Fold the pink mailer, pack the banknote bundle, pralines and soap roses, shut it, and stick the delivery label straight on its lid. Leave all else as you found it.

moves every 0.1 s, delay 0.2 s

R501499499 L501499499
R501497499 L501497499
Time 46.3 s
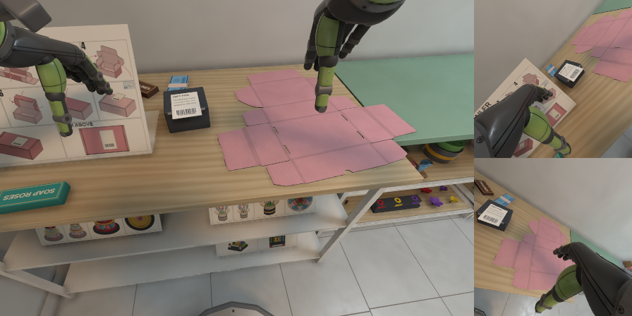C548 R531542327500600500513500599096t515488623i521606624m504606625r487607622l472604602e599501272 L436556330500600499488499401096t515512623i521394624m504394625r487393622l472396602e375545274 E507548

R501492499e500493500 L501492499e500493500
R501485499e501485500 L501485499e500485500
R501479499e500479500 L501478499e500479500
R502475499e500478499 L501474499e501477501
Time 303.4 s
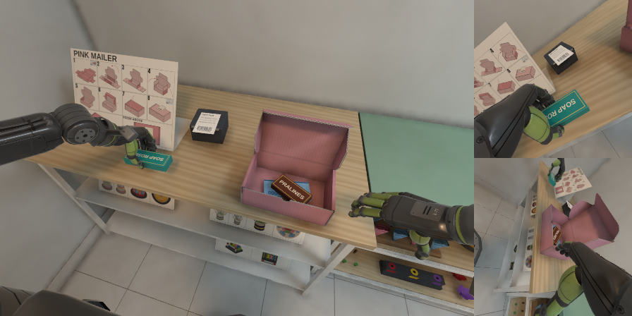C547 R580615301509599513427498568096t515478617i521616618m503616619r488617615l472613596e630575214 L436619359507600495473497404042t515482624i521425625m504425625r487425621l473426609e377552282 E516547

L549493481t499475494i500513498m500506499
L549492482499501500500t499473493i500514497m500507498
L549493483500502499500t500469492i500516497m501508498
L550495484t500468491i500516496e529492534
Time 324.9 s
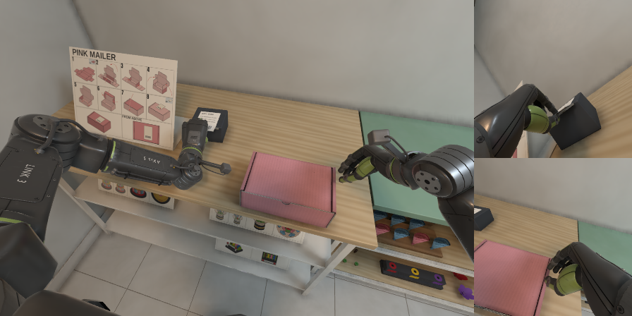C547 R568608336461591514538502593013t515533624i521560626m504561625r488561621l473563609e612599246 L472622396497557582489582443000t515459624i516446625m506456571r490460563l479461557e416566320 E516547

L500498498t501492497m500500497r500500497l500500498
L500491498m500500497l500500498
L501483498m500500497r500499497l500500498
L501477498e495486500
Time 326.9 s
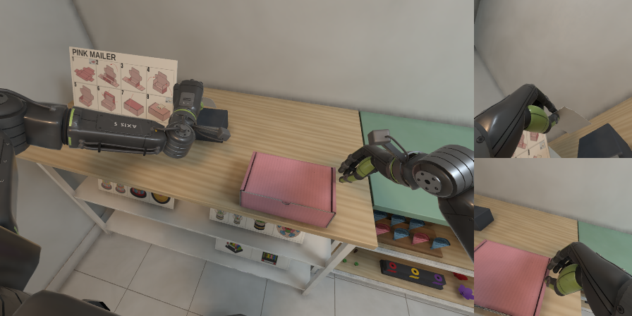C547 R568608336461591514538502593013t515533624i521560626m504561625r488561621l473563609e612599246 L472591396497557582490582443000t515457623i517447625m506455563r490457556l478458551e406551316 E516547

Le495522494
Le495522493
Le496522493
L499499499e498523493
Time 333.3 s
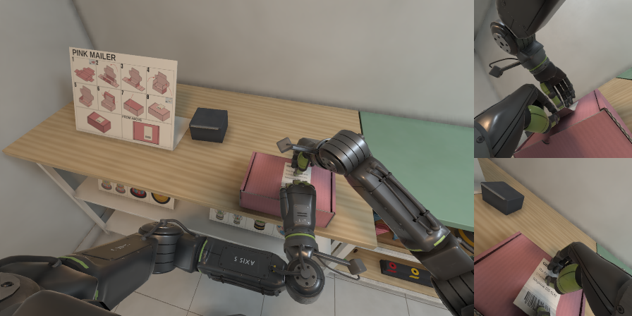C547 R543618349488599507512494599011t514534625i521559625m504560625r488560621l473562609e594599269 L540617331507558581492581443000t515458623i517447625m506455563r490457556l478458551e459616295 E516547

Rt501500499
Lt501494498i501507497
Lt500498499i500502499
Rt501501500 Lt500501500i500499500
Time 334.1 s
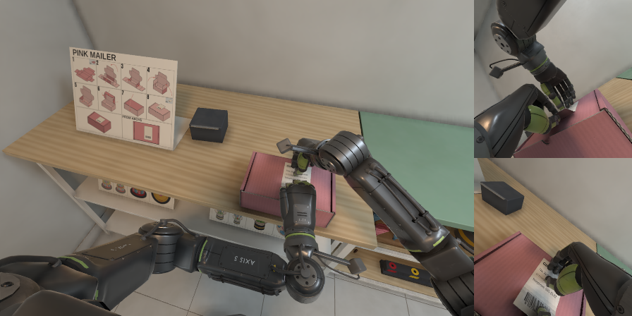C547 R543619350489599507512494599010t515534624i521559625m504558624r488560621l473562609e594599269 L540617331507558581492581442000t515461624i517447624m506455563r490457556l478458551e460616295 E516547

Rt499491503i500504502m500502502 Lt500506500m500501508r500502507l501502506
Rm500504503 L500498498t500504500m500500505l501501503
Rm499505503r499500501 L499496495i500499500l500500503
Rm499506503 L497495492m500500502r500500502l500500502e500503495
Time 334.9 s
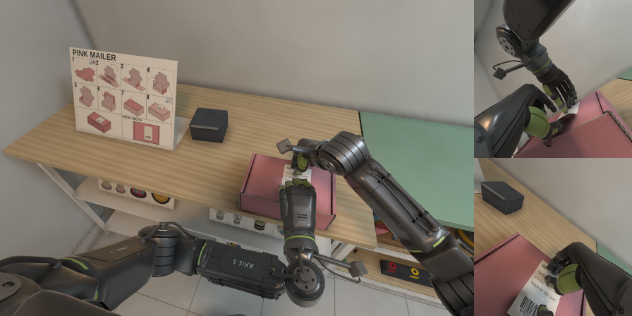C547 R543619350488599507512494599010t515534624i521559626m504558624r487560622l473562609e594599269 L539616329507558581492582443010t516472625i516438625m507457571r490459564l478460558e459617293 E516547

Rt499501500m500506503 Lt498496499m500500502
L499498495t498496499l500501501
Rt499502500 Lt498496499
hold
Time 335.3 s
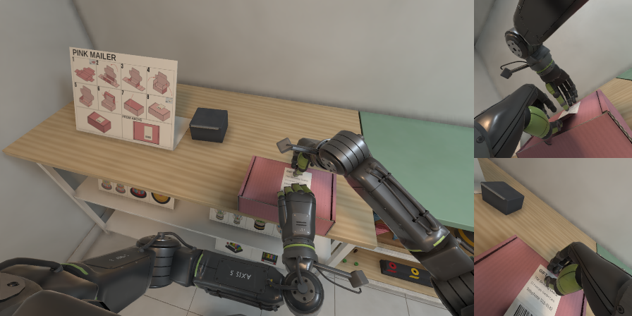C547 R543618350488599507512494599012t516532624i521559626m504559625r487560622l473562609e594599269 L538616325507558581492582443009t516471625i516438625m507457573r490460566l479460559e459620289 E516547

L497498498t498504499i499493500
R500506499 L487495498t498518499i499482500e489503497
R500505498t499502500 L475491500t498508499i499494500e478506492
R498499492 L463486504t497517499i500488500e467504496
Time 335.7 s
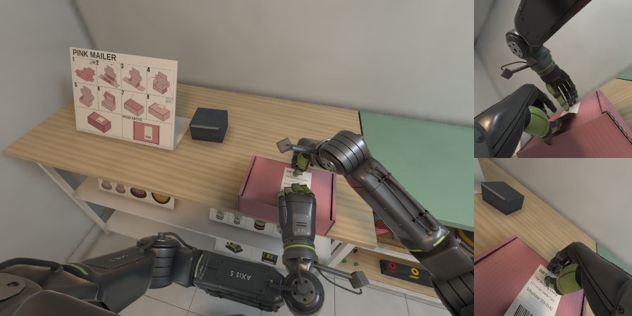C547 R543618350488599507512494599011t515533625i521559626m504559625r487560622l473562609e594599269 L538615325507558581492582443008t515470624i516437625m507457574r490460566l478461560e458620289 E516547

R497494486499501500500t498501500 L456483510t498521499i500482500e460497505
R494491480500502500500 L455483516t501528500i500471499e457491511
R493490476t500499500m500498499 L456483520t501523499i500475498e456486512
R490494469m500496498 L457483521t501513499e455484510
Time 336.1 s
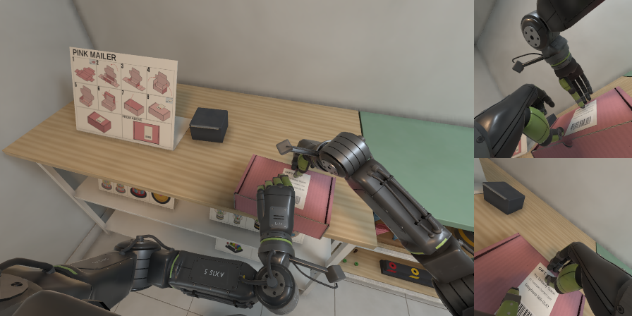C547 R542617347489599506513495599012t515535625i521559626m504564627r487560622l473562609e595599268 L524610327508558581492581442037t514490624i515420626m507457574r490460566l478461560e445621289 E516547

R489498466t501499500m500496498 L458483520e456481508
R491504472m500497499 L465485516e463482506
R494507481 L473488512e471484504
R497511490499500500500 L485494507
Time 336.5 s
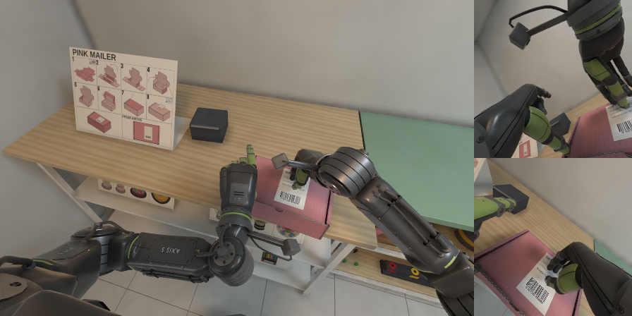C547 R538615334489599507514494599011t515534625i521559626m504561626r487560622l473562609e596601264 L505603336507558581492581442072t515512623i515395624m507457574r490460566l478461560e426614293 E516547

R500513497
R501509499
hold
R501506499
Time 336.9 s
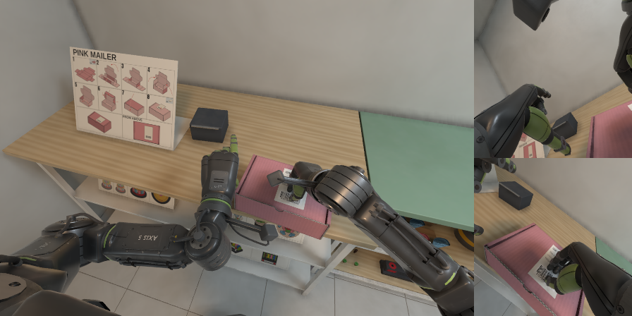C547 R537619330489599508514494599010t515534625i521559626m504559625r487560622l473562609e597604261 L498601340507558581492581442072t515512623i515395624m507457574r490460566l478461560e418609294 E516547

Rm500501501
hold
hold
L500499500501500500500
R501504499
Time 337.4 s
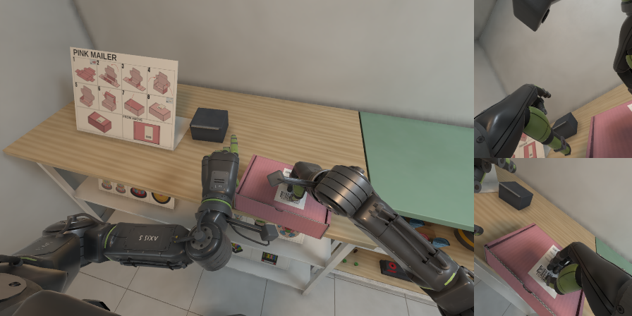C547 R537619330489599508514494599010t515534624i521559626m504559625r487560622l473562609e597604262 L498601340507558581493581442072t515512623i515395624m507457574r490460566l478461560e418610294 E516547

R501496499 L500497502
R501486499t499494500i500506500m500508502r500506500l500505500 L500495504
R505477498t500482500i500518500m500518501r501513500l499513501 L499493504
R511474497t500472500i500525500m500528500r501527500l498526500 L496491504
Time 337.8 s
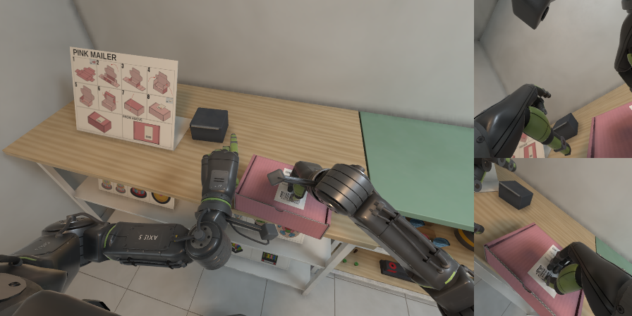C547 R537618330489599507514495599011t515534625i521559626m504560626r487560622l473562609e596604262 L498600341507558581492582443072t515512623i515395624m507457574r490460566l478461560e418609294 E516547

R524473497t500465500i500535500m500532499r500535500l499531496 L495489504
R535473496t500469498i500529499m500526500r500531500l500525494 L495489505
R541473495m500519499r500520499l502514495 L495489505
R542473495i500508498m500510499r500510499l501508496e528480486 L495489505
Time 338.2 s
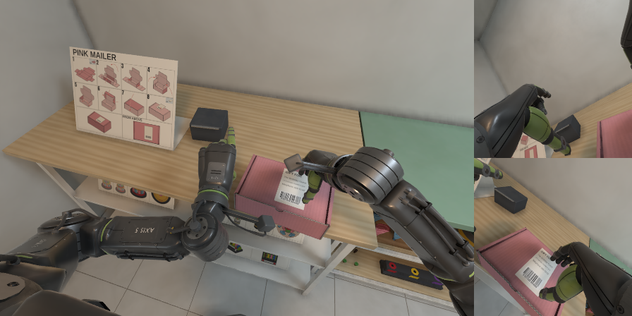C547 R545607329489599507514495599076t515501626i521592627m504592626r488592623l471593608e600600263 L497597343507558581493582443072t515512623i515395624m507457574r490460566l478461560e417608295 E516547

R542472495r500504499 L495490505
R540472495 L495491505
R534477496 L496493504
R527482497 L497494503
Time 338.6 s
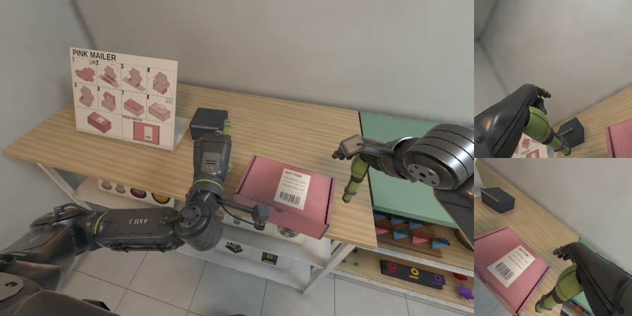C547 R562596327488599507514495599096t515488623i521605625m504606625r487607622l472603603e611592257 L494593346507558581492582443072t515512623i515395624m507457574r490460566l478461560e415605297 E516547

R515490498 L498496501
hold
R499499499 L499499499
hold
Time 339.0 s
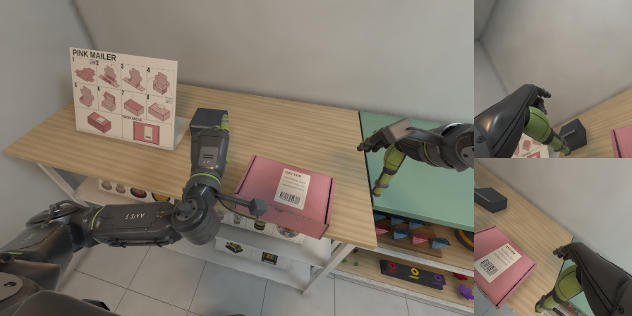C547 R572590326488599507514495599096t515488623i521605624m504606625r487607621l472604602e617587253 L493591347507558581493582443072t515512623i515395624m507457574r490460566l478461560e413604298 E516547

hold
hold
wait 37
R491504494505495502500
R483510489510491504500
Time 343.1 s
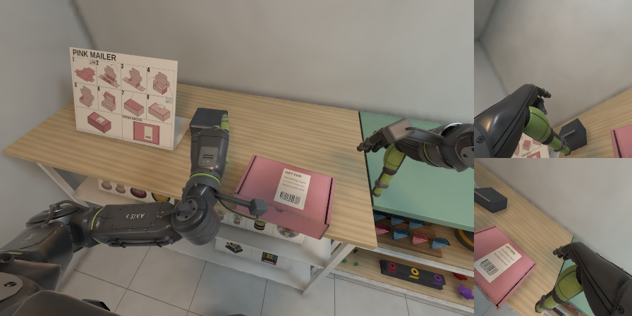C547 R572590326488599507514495599096t515488623i521605624m504606625r487607621l472604602e617587253 L493591347507558581493582443072t515512623i515395624m507457574r490460566l478461560e414604298 E516547

R480513485513489505500
R479513485513488505500
R479513485513488506500
R479513486513488506500
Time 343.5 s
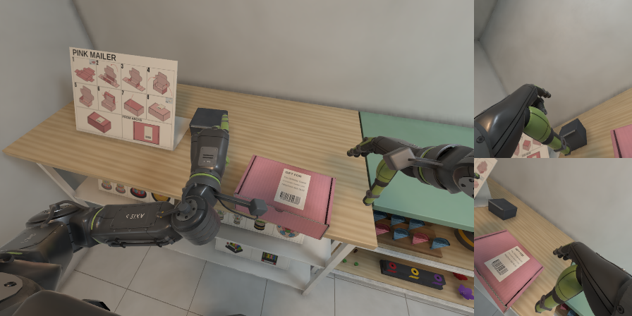C547 R566593323482597517504483599096t515488623i521605624m504606625r487607621l472604602e618592244 L493591347507558581493582443072t515512623i515395624m507457574r490460566l478461560e414604298 E516547

R478515486513488506500
R476517488513489505500
R473522493511490505500
R471528498509492504500
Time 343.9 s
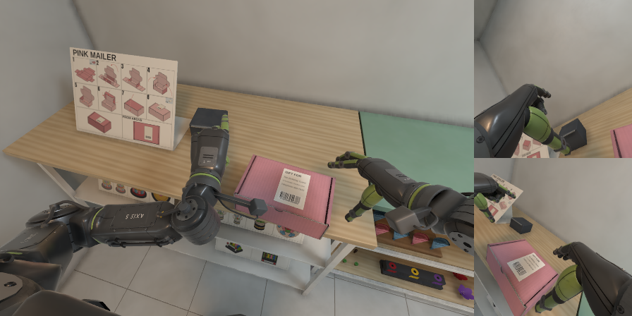C547 R556600318470590531488464593096t515488623i521605624m504606625r487607621l472604602e618599227 L493591347507558581493582443072t515512623i515395624m507457574r490460566l478461560e414604298 E516547

R471532505505495503500
R473532511
R476530513
R480526511
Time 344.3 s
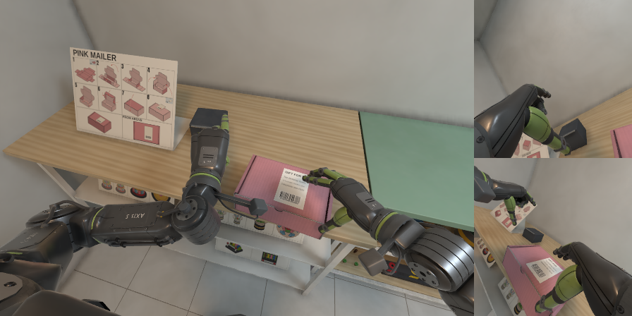C547 R544611317461584538480452585096t515488623i521605624m504606625r487607621l472604602e611608221 L493591347507558581493582443072t515512623i515395624m507457574r490460566l478461560e414604298 E516547

R488516511
R496507511
R501502511
R503500511
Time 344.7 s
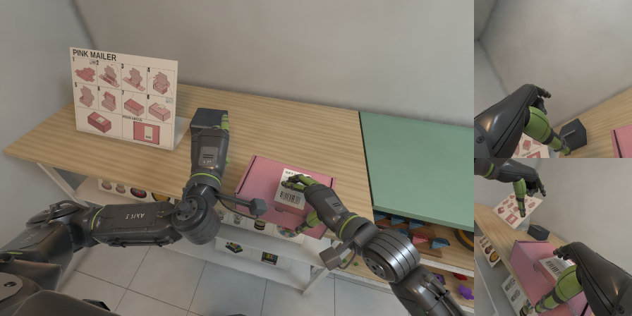C547 R536622323461584538479452585096t515488623i521605624m504606625r487607621l472604602e602616224 L493591347507558581493582443072t515512623i515395624m507457574r490460566l478461560e414604298 E516547

R503498511
R503498511
R503498511
R503499511
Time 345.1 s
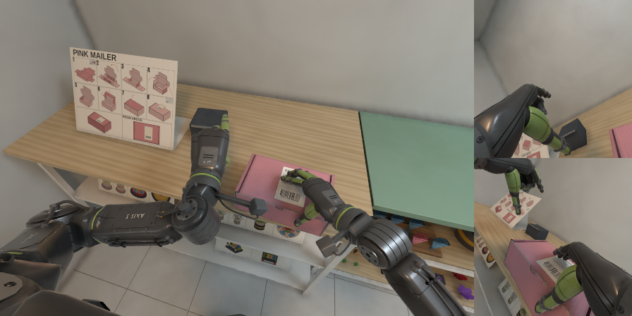C547 R536623328461584538480452585096t515487623i521605624m504606625r487607621l472604602e601615228 L493591347507558581493582443072t515512623i515395624m507457574r490460566l478461560e414604298 E516547

R503499511
R503499510
R502499506
Rt500501500
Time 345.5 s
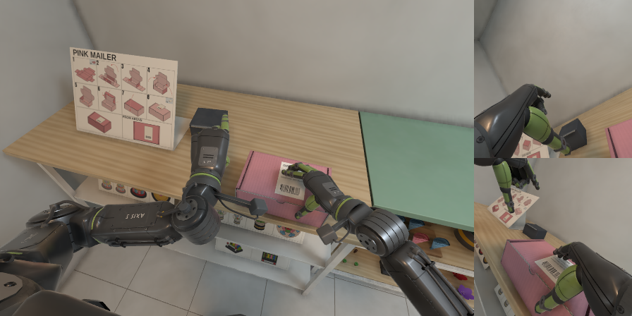C547 R538623333461584538480452585096t515487623i521605624m504606625r487607621l472604602e601614232 L493591347507558581493582443072t515512623i515395624m507457574r490460566l478461560e414604298 E516547

hold
hold
hold
R500494491t500502500
R501488484
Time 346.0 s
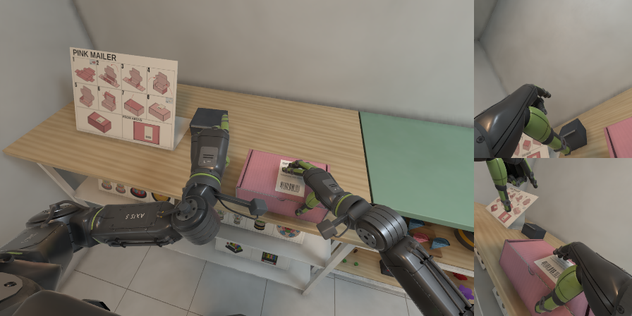C547 R538623335461584538480452585096t515487623i521605624m504606625r487607621l472604602e601614234 L493591347507558581493582443072t515512623i515395624m507457574r490460566l478461560e414604298 E516547

R507483482t500500501
R513478485
R521471487t500499500
R527466488
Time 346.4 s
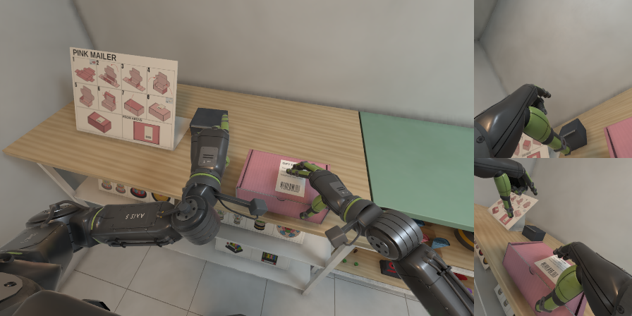C547 R541618329461584538480452585096t515489623i521605624m504606625r487607621l472604602e604613230 L493591347507558581493582443072t515512623i515395624m507457574r490460566l478461560e414604298 E516547

R530466488499500500500
R532468488498500499500
R535471490496500499500
R538474492494500499500
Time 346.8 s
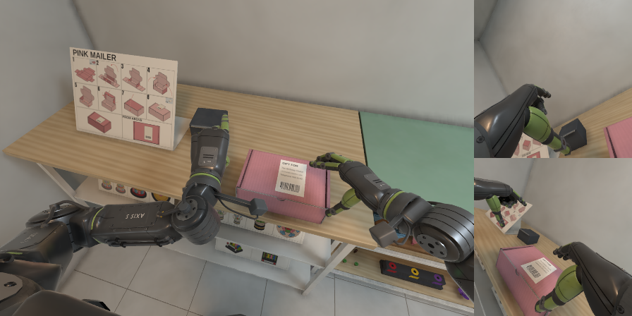C547 R552604324461584537480453586096t515488623i521605624m504606625r487607621l472604602e615603226 L493591347507558581493582443072t515512623i515395624m507457574r490460566l478461560e414604298 E516547

R540477494493499498500
R539479495493499498500
R532482495494500499500
R524485496496500499500
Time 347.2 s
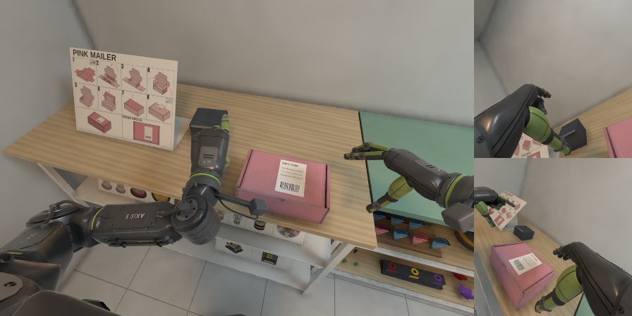C547 R570594321463588530478461589096t515488623i521605624m504606625r487607621l472604602e626586222 L493591347507558581493582443072t515512623i515395624m507457574r490460566l478461560e413604298 E516547

R512492497
hold
R499499499
hold
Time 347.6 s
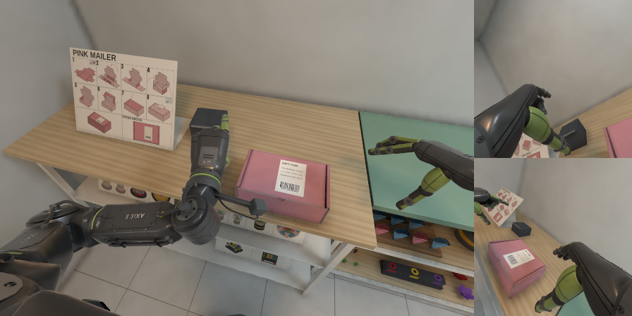C547 R578589319464590525478466591096t515488623i521605624m504606625r487607621l472604602e629578219 L493591347507558581492582443072t515512623i515395624m507457574r490460566l478461560e413604298 E516547

hold
hold
hold
hold
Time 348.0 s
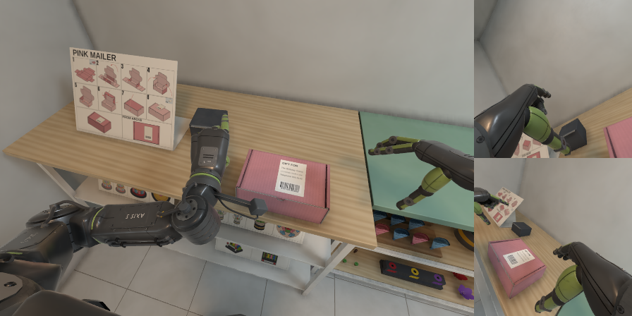C547 R578589319464590525478466591096t515488623i521605624m504606625r487607621l472604602e629578219 L493591347507558581493582443072t515512623i515395624m507457574r490460566l478461560e413604298 E516547

hold
hold
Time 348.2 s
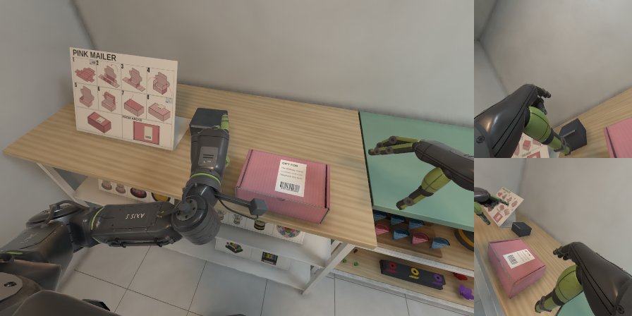C547 R578589319464590525478466591096t515488623i521605624m504606625r487607621l472604602e629578219 L493591347507558581493582443072t515512623i515395624m507457574r490460566l478461560e413604298 E516547

hold
hold
hold
hold
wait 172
done
